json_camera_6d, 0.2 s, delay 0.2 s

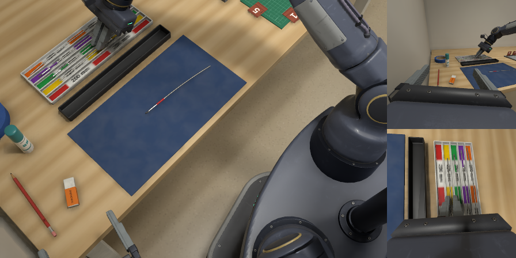R -231 -210 962, -46 61 65, -72 -68 13, 6. L -189 180 656, -55 -73 42, 84 -46 30, 110. Camera 1612, 0 -43 -90
{"right": {"position": [-0.231, -0.210, 0.962], "rotation": [-0.523, 0.409, -0.748, -0.719, -0.682, 0.130], "gripper": 0.006}, "left": {"position": [-0.189, 0.180, 0.656], "rotation": [0.024, -0.514, -0.857, 0.837, -0.458, 0.299], "gripper": 0.110}}

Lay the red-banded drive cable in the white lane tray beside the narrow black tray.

{"right": {"position": [-0.209, -0.212, 0.922], "rotation": [-0.544, 0.398, -0.739, -0.714, -0.682, 0.159], "gripper": 0.018}, "left": {"position": [-0.189, 0.180, 0.656], "rotation": [0.026, -0.514, -0.857, 0.837, -0.458, 0.299], "gripper": 0.110}}
